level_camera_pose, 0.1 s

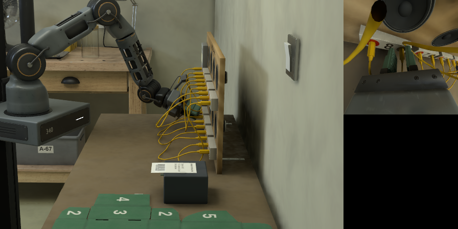R 89 499 2002, 89 35 -28, 2 -65 -76, 23. Base. Camera 568, 0 25 97, 100 -1 0
R522625751589535472502435424023 B500500500

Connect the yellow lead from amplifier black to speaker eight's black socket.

R515624752589535472502435424023
